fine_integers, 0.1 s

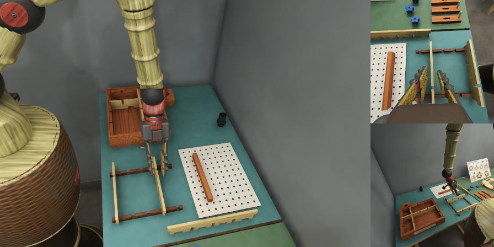R 475 6 967, 4 -42 -91, -99 -10 0, 30. Base. Camera 432 -581 1743, 15 72 -68, 99 -14 8
47539,628,96667,20912,-18843,4530,2954,0,0,0

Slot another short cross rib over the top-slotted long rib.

47540,589,96004,20913,-18845,4526,2955,0,10,4
